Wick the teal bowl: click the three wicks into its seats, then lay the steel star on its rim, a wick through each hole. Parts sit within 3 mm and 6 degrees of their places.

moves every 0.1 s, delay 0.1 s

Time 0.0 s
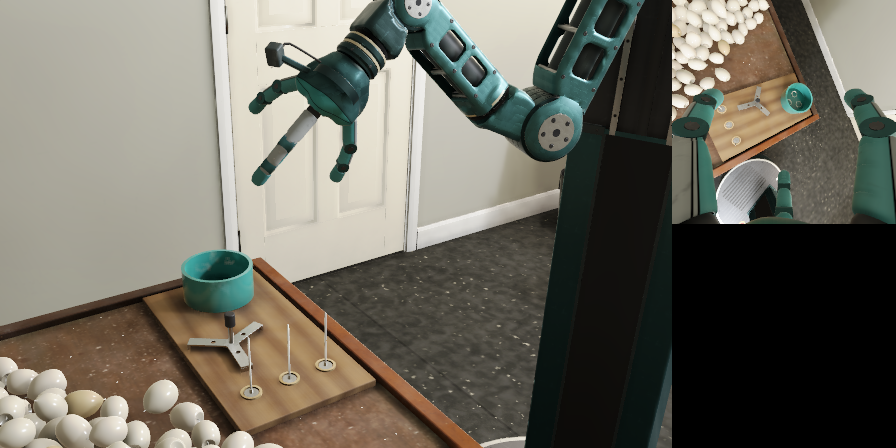C524 R484572475444579525531492595148t500416653i573542653m427542653e573566488

hold
R500500498496501497500t500506500i495497500m505497500
R499501495490502491500t500512500i490494500m510494500
R499501490487502488500t500511500i490494500m510494500
R498501485486503487500t500509500i491495500m509495500
R498501480486503487500t500506500i491495500m509495500
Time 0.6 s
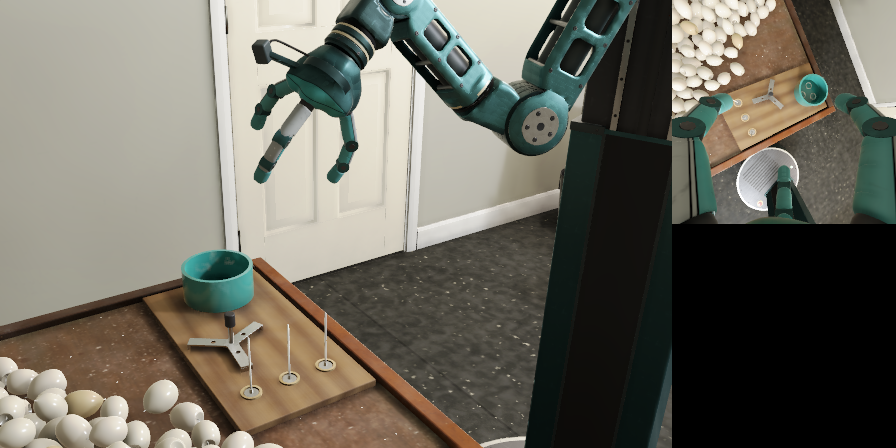C524 R484573470458590512534504594126t500429653i562536653m438536653e565563488

R499501477486503487500t500505500i491495500m509495500
R500500476487503488500t500505500i491495500m509495500
R500500477489504490500t500507500i491495500m509495500
R499501480494505491500t500508500i491495500m509495500
R498501483499505489500t500508500i490494500m510494500
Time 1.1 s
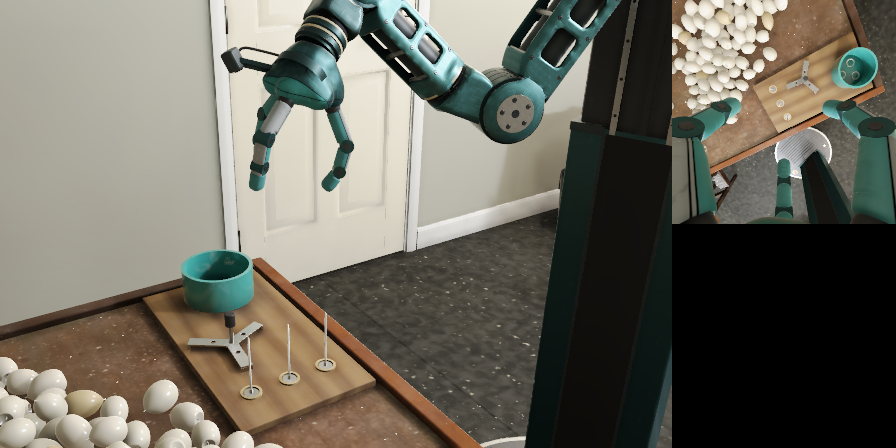C524 R484574458478597495543515589098t500439653i548528653m452528653e557559486

R499500487503505486500t500508500i490494500m510494500
R499500490504505484500t500508500i490494500m510494500
R499500494503504487500t500508500i490494500m510494500
Rt500508500i489494500m511494500
Rt500511500i489494500m511494500
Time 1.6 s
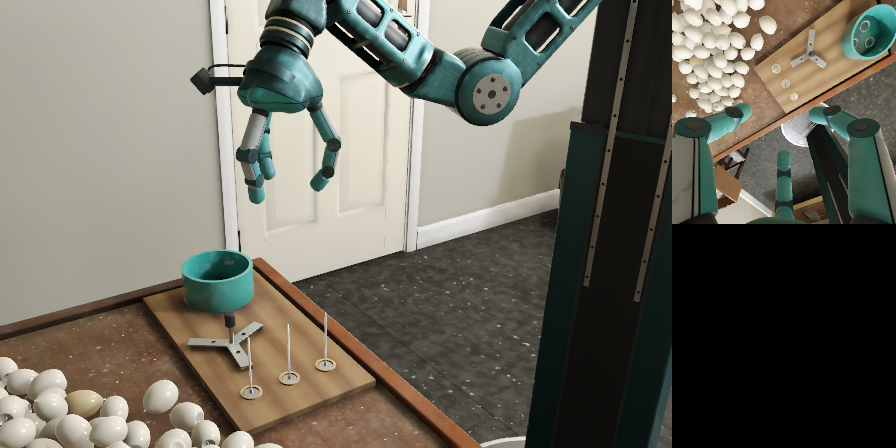C524 R484574453500600500551500586067t500451653i533519653m467519653e547551482

Rt500512500i489493500m511493500
Rt500513500i489493500m511493500
Rt500513499i488493499m512493499
Rt500513499i494497499m506497499
Rt500513500i495497500m505497500
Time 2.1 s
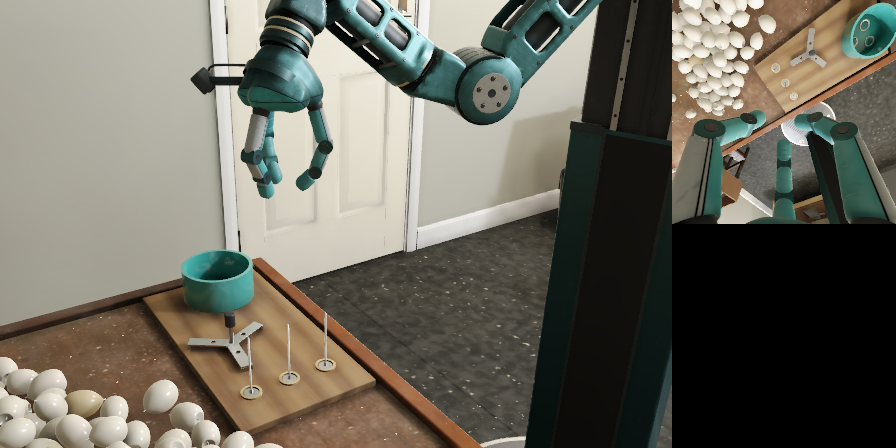C524 R484574453500600500551500586030t500471652i518510652m482510652e548551482

Rt500512500
Rt500502499i494497498m506497498
Rt500510495i484491491m516491491
Rt500502500i498499499m502499499
R500503500t500509497i492496496m508496496e499503500
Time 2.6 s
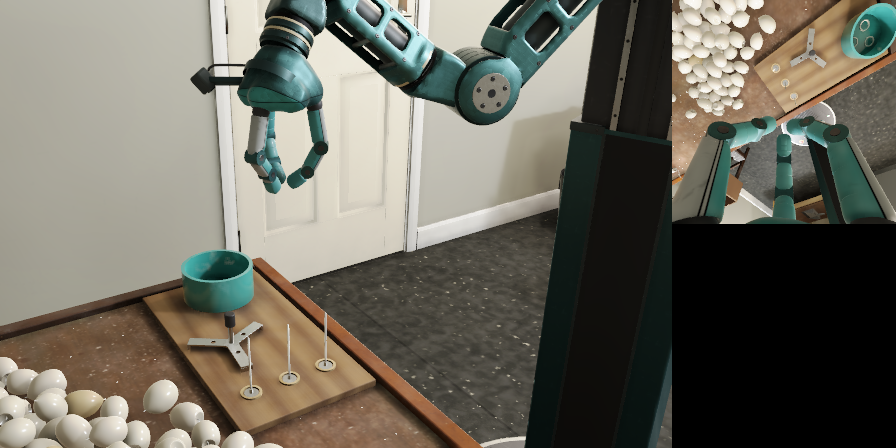C524 R484574454500600500551500586005t500484650i507504648m493504648e548551482

R500508500t500512495i488493493m512493493e499508500
R500514500t500497502i506503503m494503503e499514500
R500519500t500494504i509505504m491505504e500519500
R500524500t500493504e501522500
R500526500e502522500
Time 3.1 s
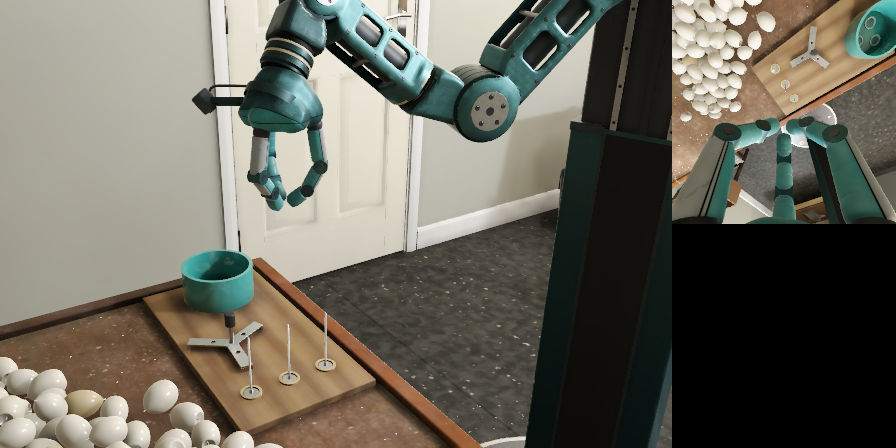C524 R484583454500600500551500586015t500483652i513508652m487508652e548560482

R500524500e501521500
R500520500e500520500
R500519500e499520500
R500520500e499520500
R500519500e499520499
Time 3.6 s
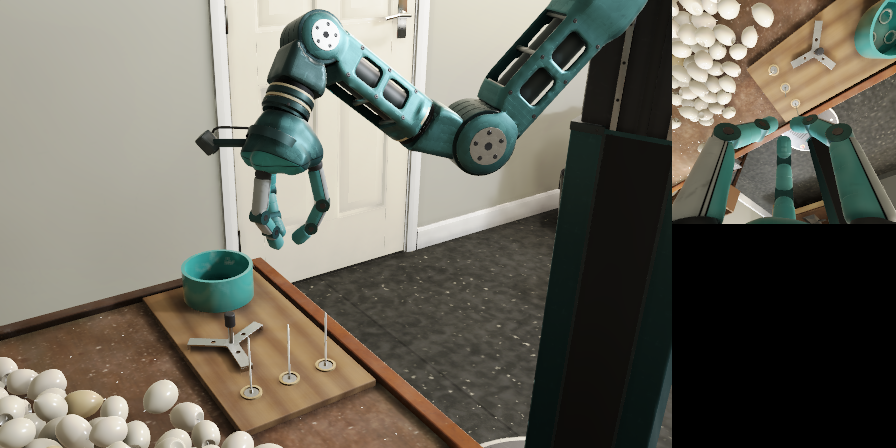C524 R484595454500600500551500586018t500483652i515509652m485509652e548571482

R500521500e500521500
R500520500e499520499
R500521500e500520500
R500519500e499519499
R500519500e500519500
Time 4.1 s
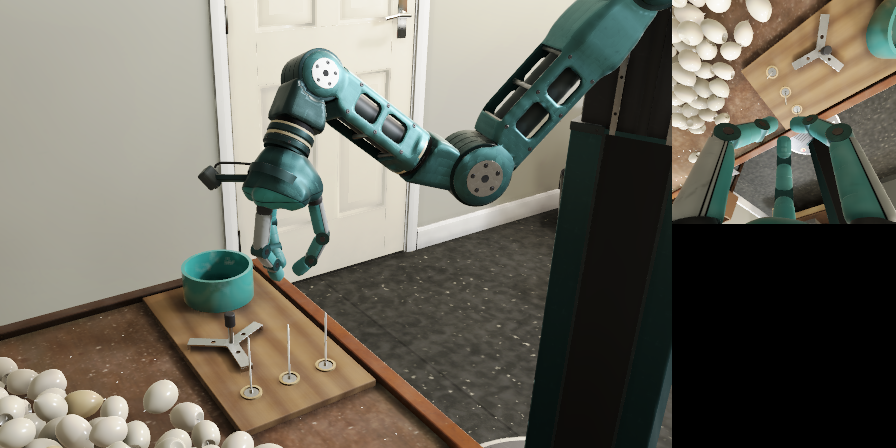C524 R484606454500600500551500586018t500483652i515509652m485509652e548583482

R500518500e499519499
R500521500e500520500
R500520500e500520500
R500518500e499519499
R500514500e497518499
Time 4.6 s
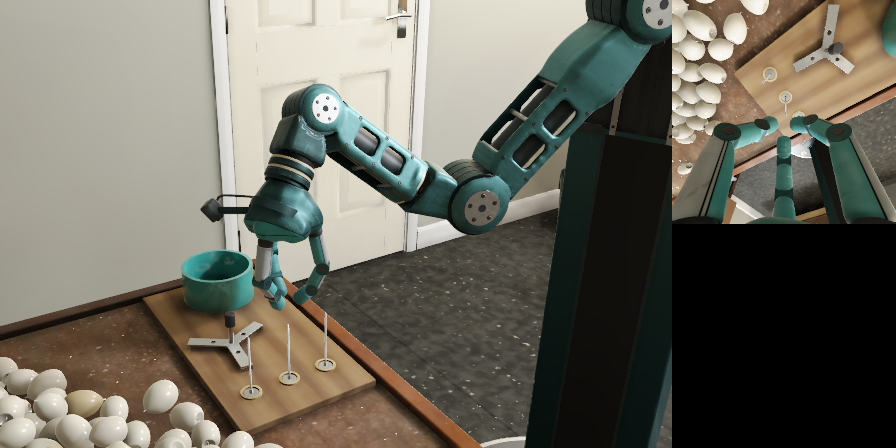C524 R484617454500600500551500586018t500483652i515509652m485509652e548593482

R500509500e497513499
hold
hold
hold
hold
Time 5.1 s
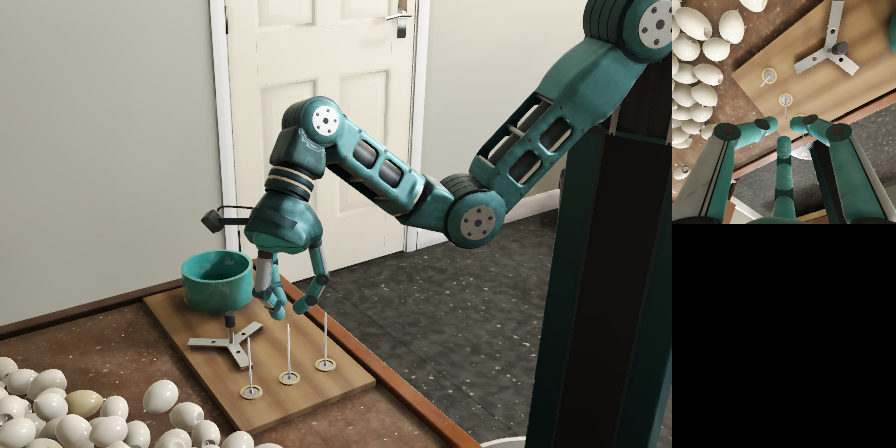C524 R484619454500600500551500586018t500483652i515509652m485509652e547597482

hold
R501509502t500503500i498499501m502499501
R502517504t500505500i497498501m503498501
R501522503t500505500i496498500m504498500
R500522501
R500518500t500504498i494497497m506497497
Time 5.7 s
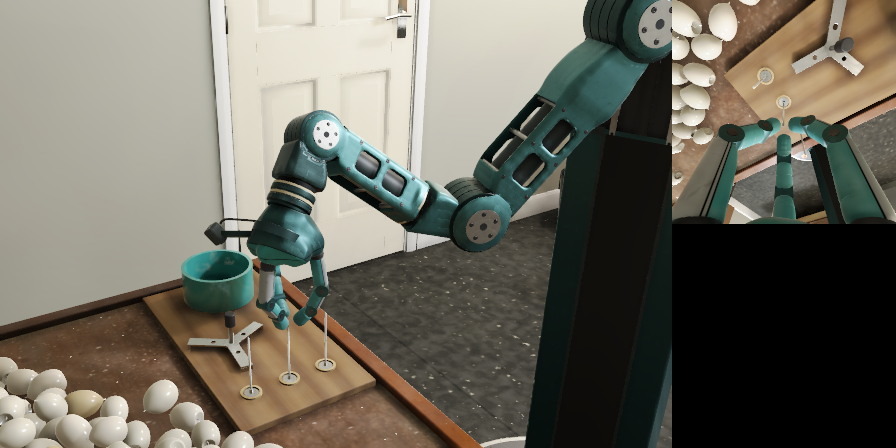C524 R485626455500600500551500586010t500488653i512507653m488507653e551600483

R500512500t500502500i498499500m502499500
R501506500t500502499i497498499m503498499
Rt500504498i495497497m505497497
R500500500t500501500i499500500m501500500
Rt500502499i497498498m503498498
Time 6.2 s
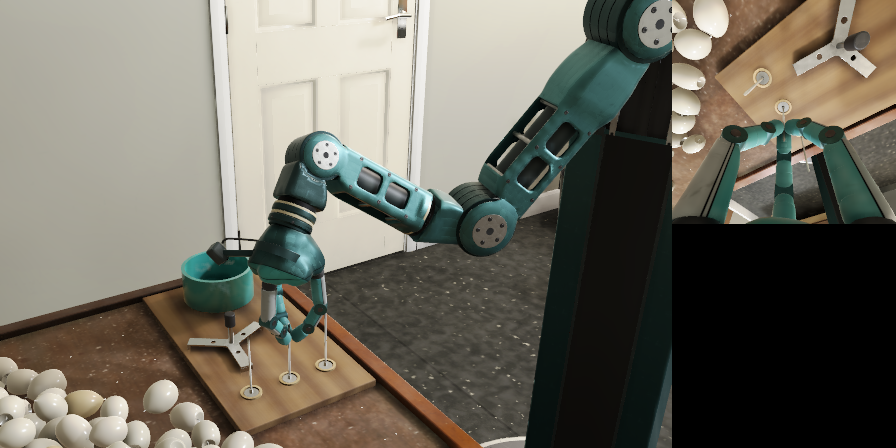C524 R485631455500600500551500586000t500491651i507504651m493504651e552601483

Rt500503499i496498498m504498498
hold
R500499500
R499492501
R498484504500501500500
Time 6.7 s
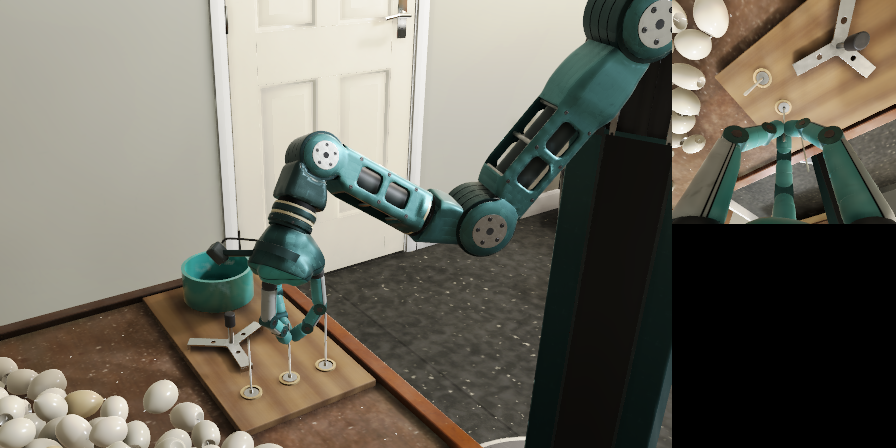C524 R484629455500600500551500586000t500492651i507504651m493504651e552600483

R493480514500503500500
R488480526500503500500
R483482536500503500500
R481485542500503499500
R479487544
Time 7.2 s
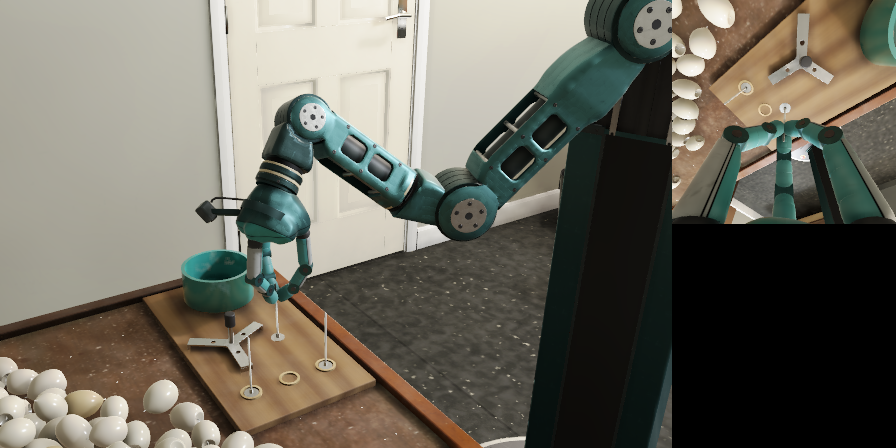C524 R477620470500600500556500583000t500492651i507504651m493504651e544595490

R479489544501502500500
R479490545501503501500
R479491545500503500500
R479492545500503500500
R479493545500503501500t500503498
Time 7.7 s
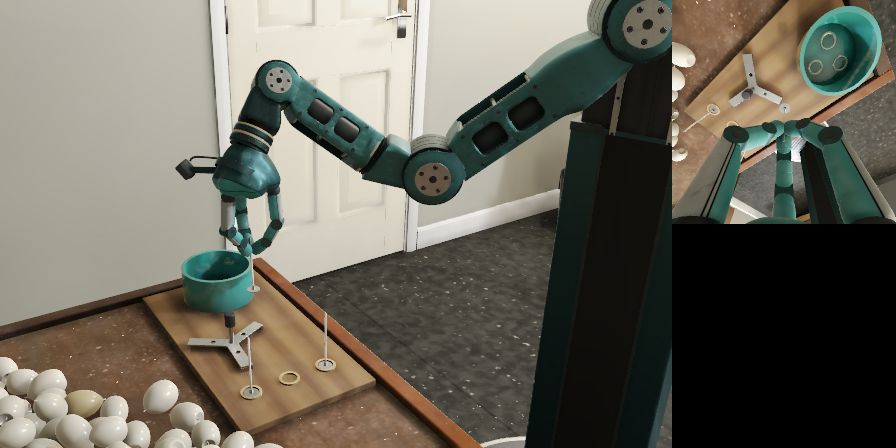C524 R466614495501600500560500580000t500492651i507504651m493504651e535585502

R479494545500503501500
R480495543501503500500
R482497537501503500500t500503499
R486499530500503501500
R491503520500502501500
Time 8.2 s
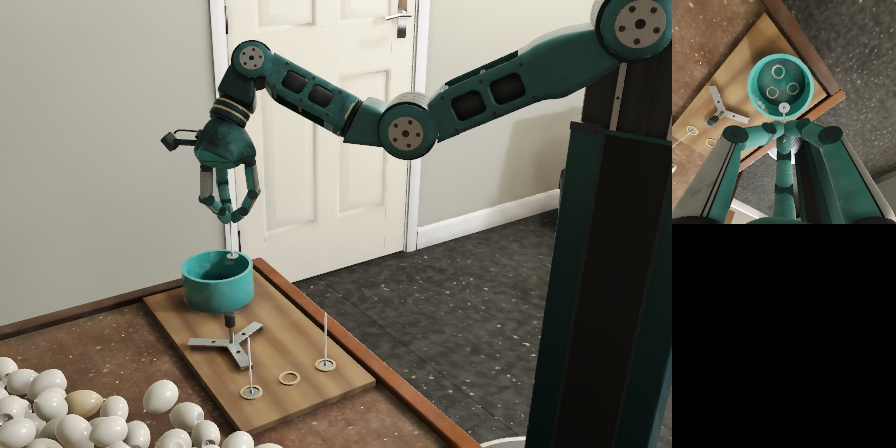C524 R456612516500600500564500577000t500492651i507504651m493504651e529572514

R494505513
R497504506501501500500
hold
R500500499
hold
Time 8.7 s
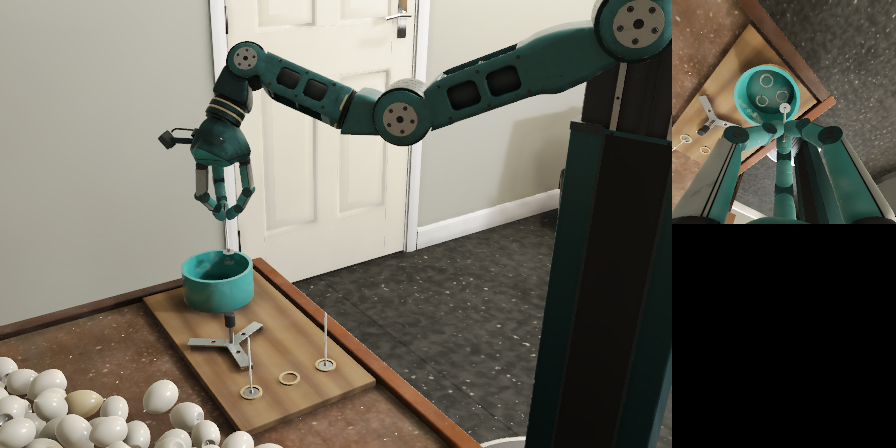C524 R454614520500600500565499576000t500492651i507504651m493504651e528570515

R500501500
R500508499499500501500
R500516499
R500523499499500501500
R499526499498500501500
R500523500
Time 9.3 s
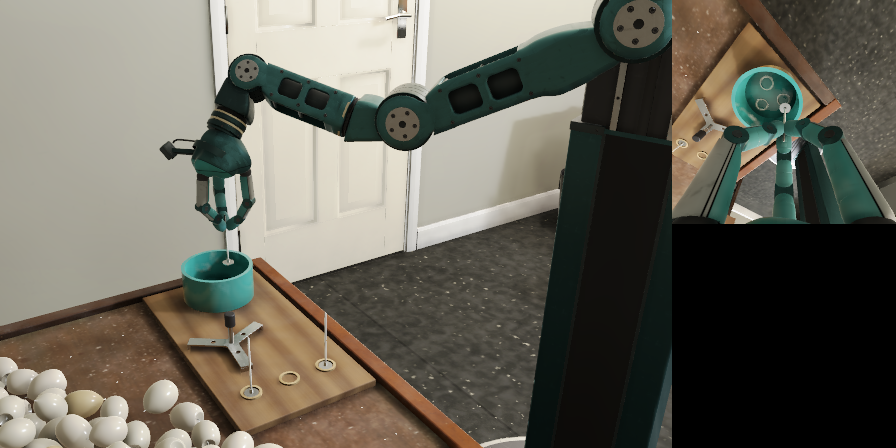C524 R454622519499600499565502576000t500492651i507504651m493504651e529572515

R500518500499500501500
R500512500
R500506500
hold
hold
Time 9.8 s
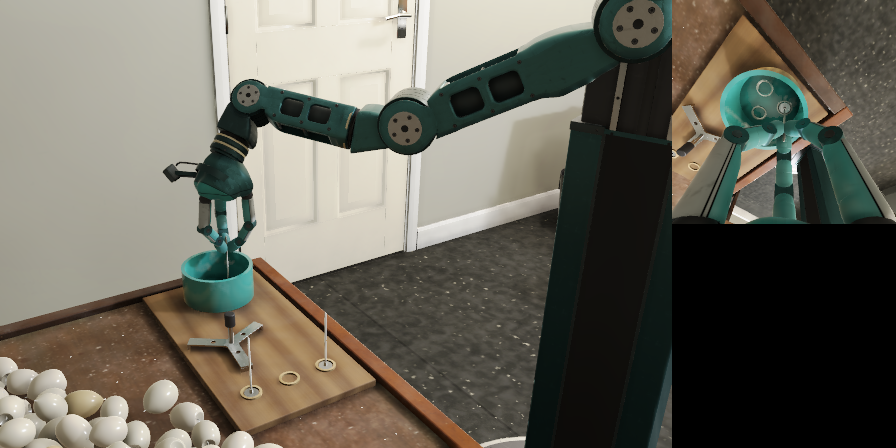C524 R454629519498600497565503576000t500492651i507504651m493504651e530573516

R500501499i497499499m503499499
Rt500501500i499500500m501500500
Rt500499500i501500500m499500500
R501500500t500498500i501501500m499501500
Rt500498500i502501500m498501500
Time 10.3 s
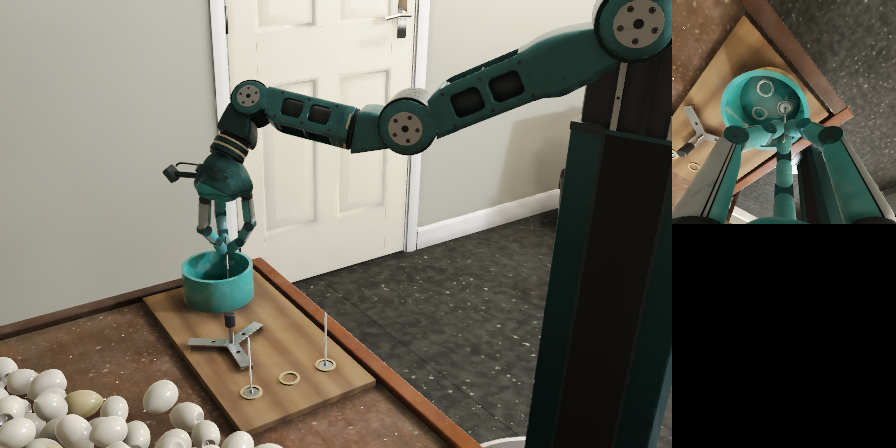C524 R454629519498600497565503576002t500491651i508505651m492505651e530573516

R500497500t500497500i502501500m498501500
R499485500502500499500t500496500i503502500m497502500
R499475500503500498500t500496501i503502501m497502501
R500481499t500497501i503502501m497502501
Rt500498501
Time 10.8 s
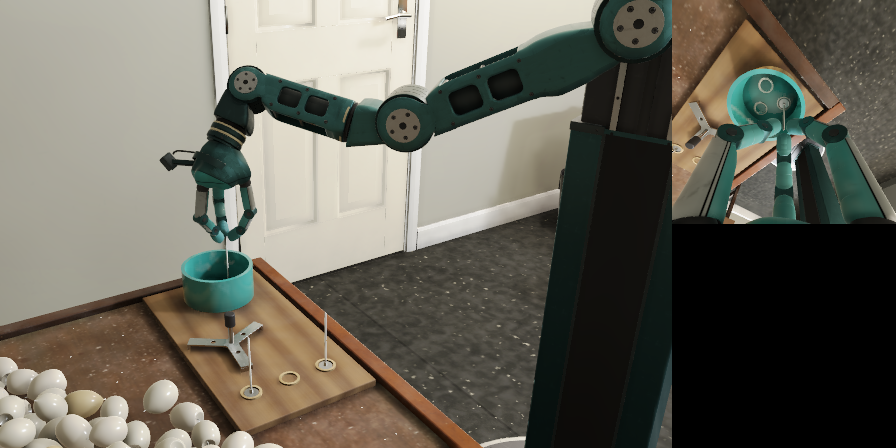C524 R454622519500600500565500576010t500486652i511507651m488507651e529571515

R500500500i502501501m498501501
Rt500499500
hold
Rt500510498i491495498m509495498
Rt500514496i487492493m513492493
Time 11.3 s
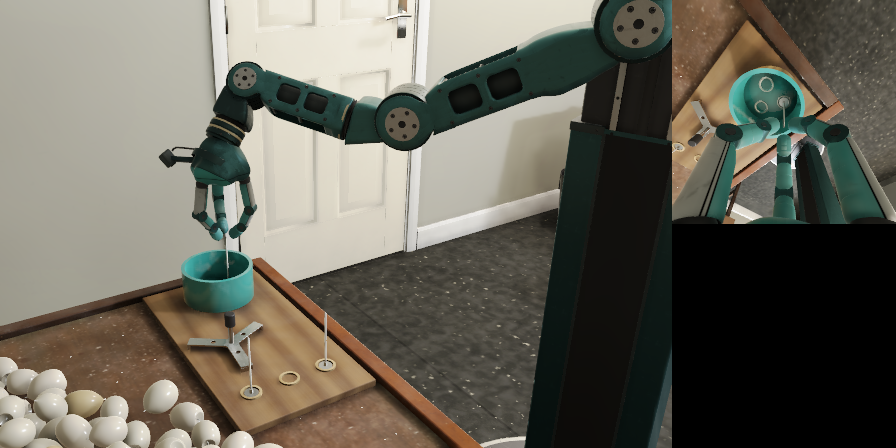C524 R454622519500600500565500576010t500487652i512507652m488507652e529571515

Ri486492492m514492492
Rt500507497
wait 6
R501504500
R501509500
R501513500
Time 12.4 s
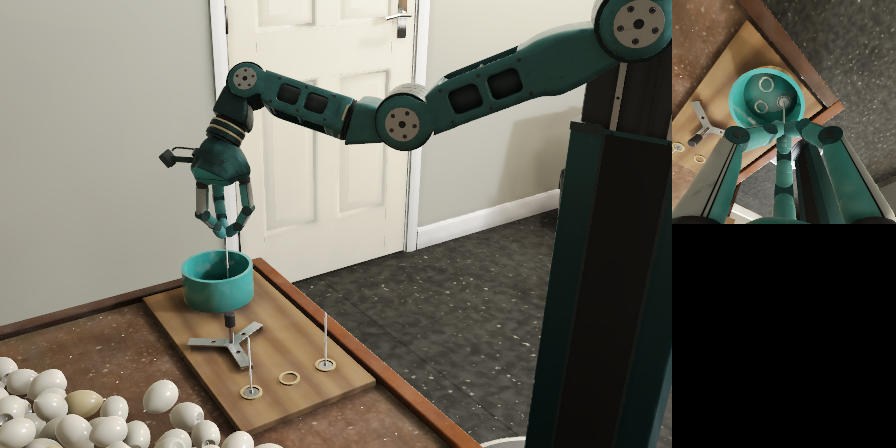C524 R454623519500600500565500576000t500493651i507504650m493504650e529572515

R500514500t500506497i491495494m509495494
R501514500t500509495i487493490m513492490
R502513500t500512494
Rt500514493
Rt500516492i487492490
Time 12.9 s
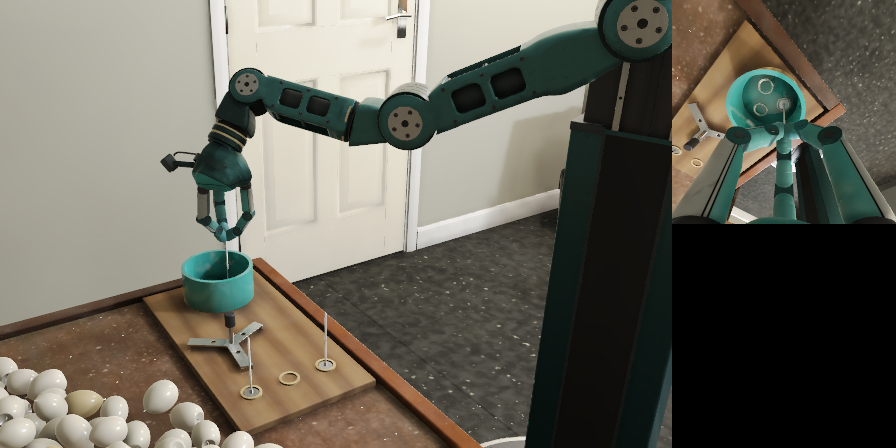C524 R454624519498600500565501576000t500495650i504502647m496503648e529572515

R502512500t500512494i491495493m510494493
R502505500t500503498i497498498m503499498
R502496500500501498500t500497499i502501500m498501500
R503481497t500496499i503502500m496502500
R506468492500501500500t500490500i508505502m492505502
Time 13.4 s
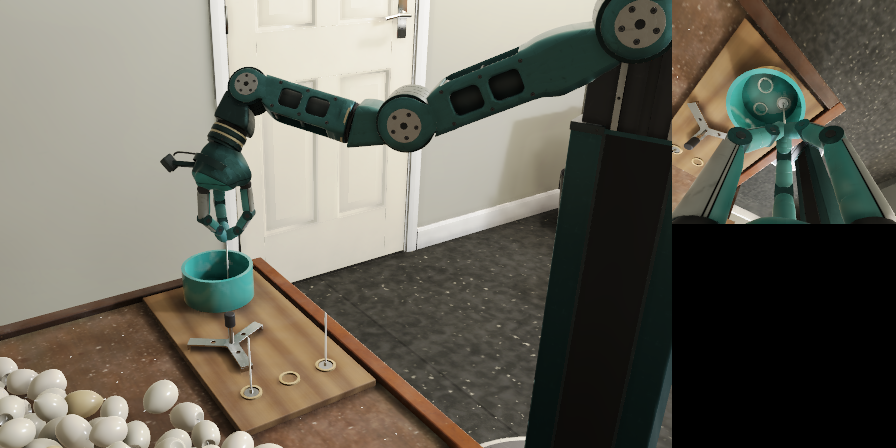C524 R454623519501600500566500575000t500493651i506503647m494504648e529572515

R517472479t500489501i509505503m491505503
R528484465500502500500t500491502i507504504
R533497458m496502502
R533504456500501499500i502501502m498501502
R533507456500501499500
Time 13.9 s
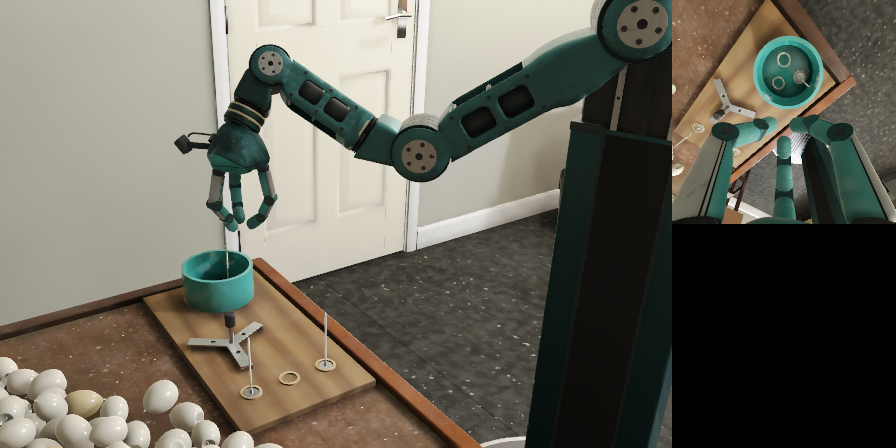C524 R466613504499600500568500573019t500482652i515509651m485509651e538587505

R534507456500502499500
R534507457
R534507457500501500500t500501500
R533507458i499500500m501499500
R531507460499502499500
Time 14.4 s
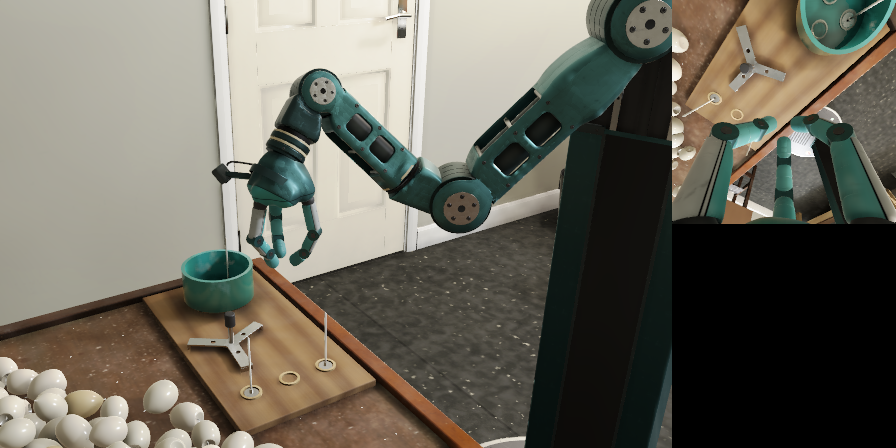C524 R485617480499600501570500572020t500482652i516509652m484509652e551600492

R526506465
R521505471
R516503479500501500500
R511502486
R506501493
